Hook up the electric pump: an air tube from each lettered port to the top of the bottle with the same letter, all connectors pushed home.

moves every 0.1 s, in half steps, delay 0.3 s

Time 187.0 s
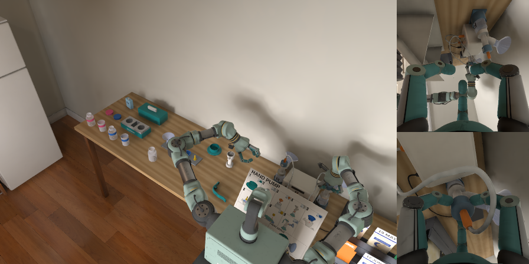C541 R683828510510598519598487515035t500472632i522509632m477510632e670768429 L585803540571566475517518597031t500524633i520488633m480488633e480770523

R499498497500460500500
R499498497500468500500
R500498496500480500500
R500498496500490500500
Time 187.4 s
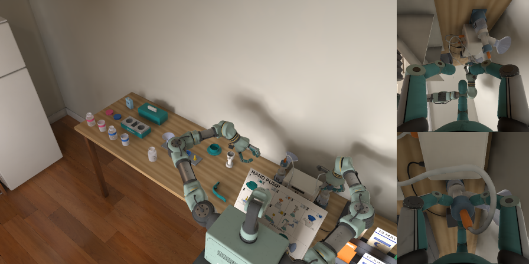C541 R683828510505598521591487540035t500472632i522510632m477510632e671768427 L585803540571566475517518597031t500524633i520488633m480488633e480770523

hold
hold
hold
Rt500501499i494498498m506498498
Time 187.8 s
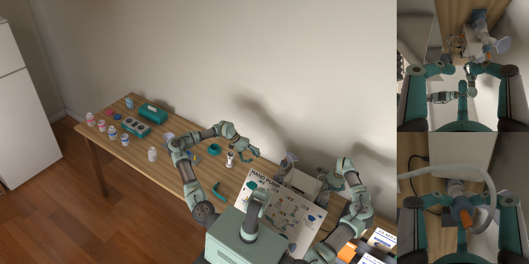C541 R683828510502598521585487551035t500472632i522510632m477510632e672769427 L585803540571566475517518597031t500524633i520488633m480488633e480770523

Rt500501500i499500500m501500500
Rt500499500i501501500m499501500
Rt500497500i502502500m498502500
Rt500496501i503502500m497502500
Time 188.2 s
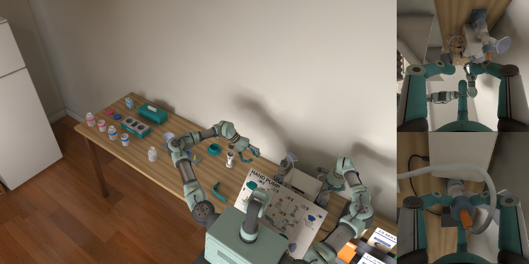C541 R683828510502598521585487551036t500471632i522509633m477510632e672769427 L585803540571566475517518597031t500524633i520488633m480488633e480770523

Rt500494504i509506504m493505504
Rt500490511i514510513m487509514
Rt500488512i513510513m487509513
Rm492507508
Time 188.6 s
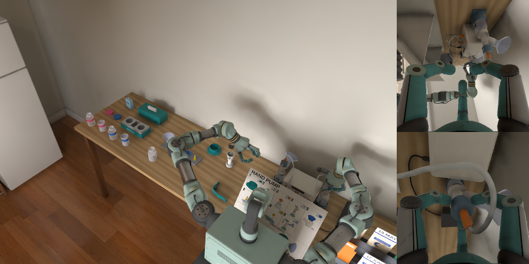C541 R683828510502598521585487551043t500468633i525511633m474512633e672769427 L585803540571566475517518597031t500524633i520488633m480488633e480770523

hold
hold
hold
Rt500499500
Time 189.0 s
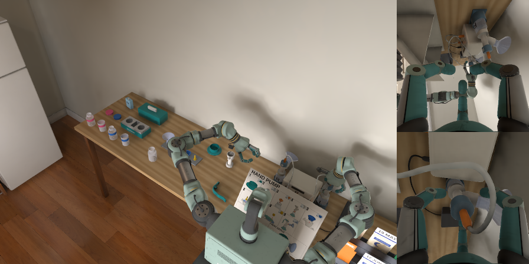C541 R683828510502598521585487551074t500456646i540522647m460522646e672769427 L585803540571566475517518597031t500524633i520488633m480488633e480770523

hold
hold
R499496497
hold
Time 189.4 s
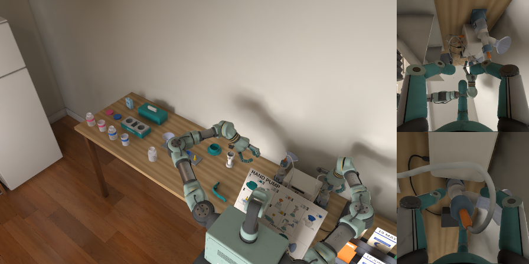C541 R683828510502598521585487551075t500455646i540522647m460523646e672769427 L585803540571566475517518597031t500524633i520488633m480488633e480770523

hold
R500496496
R500494496
R499488493502502501500
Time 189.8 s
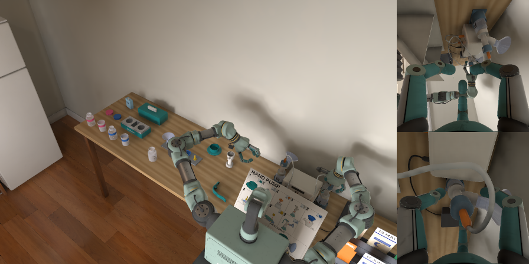C541 R683828511502598521585487551075t500454646i540522647m460523646e671769428 L585803540571566475517518597031t500524633i520488633m480488633e480770523

R499476493502508501500
R501458489502516501500
R500442487500524500500
R501430480500530500500
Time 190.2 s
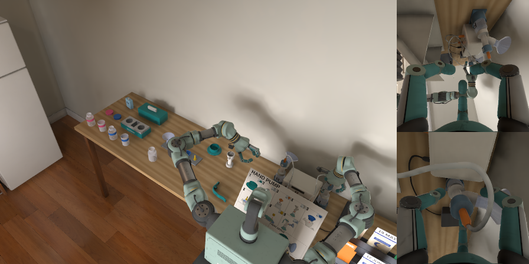C541 R683827510502598521585487550075t500454646i540522647m460523646e671768428 L585804540571566475517518597031t500524633i520488633m480488633e480770523

R502420474500536500500
R504418469500536500500
R505418462500536500500
R503434466500526500500
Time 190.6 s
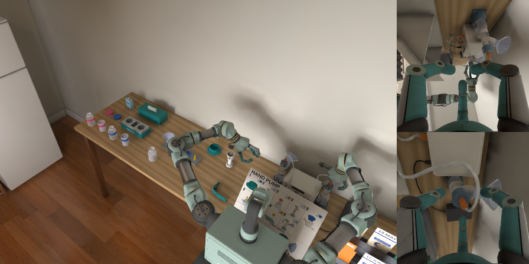C541 R683818509505598521592487538075t500454646i540522647m460523646e671763426 L585803540571566475517518597031t500524633i520488633m480488633e480770523

R502458477500516500500
hold
hold
R499498497
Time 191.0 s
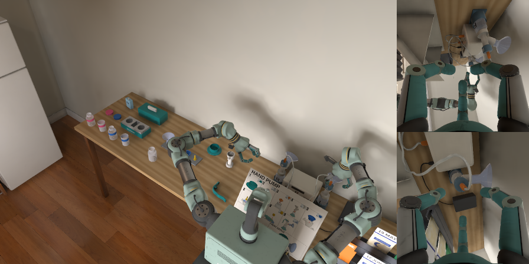C541 R684805504509598520597487520075t500454646i540522647m460523646e671755422 L585803540571566475517518597031t500524633i520488633m480488633e480770523

hold
hold
hold
R498496495
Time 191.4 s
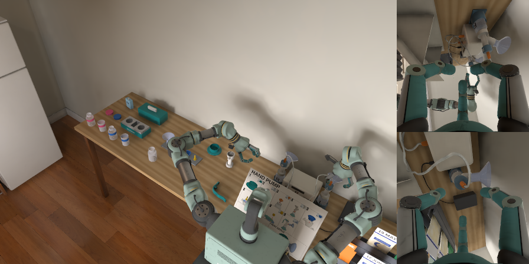C541 R684804503509598519597487519075t500454646i540522647m460523646e670754421 L585804540571566475517518597031t500524633i520488633m480488633e480770523

hold
R500496496
hold
hold
